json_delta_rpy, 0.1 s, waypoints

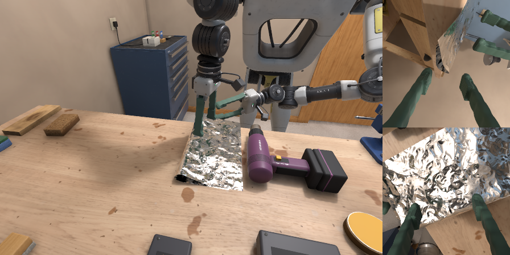R 553 -285 59, -2 -3 -100, 97 -25 -1, 94. L 397 -253 19, 52 -84 -14, 26 0 97, 53. Camera 1065 -215 391, -81 -19 -56, -22 98 -1

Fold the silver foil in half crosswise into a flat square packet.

{"right": {"position": {"x": -1.6, "y": 2.7, "z": -4.1}, "rotation": {"roll": 0.4, "pitch": -0.3, "yaw": 5.1}}, "left": {"position": {"x": -0.2, "y": -0.2, "z": -0.2}, "rotation": {"roll": 0.1, "pitch": 0.2, "yaw": 0.0}}}
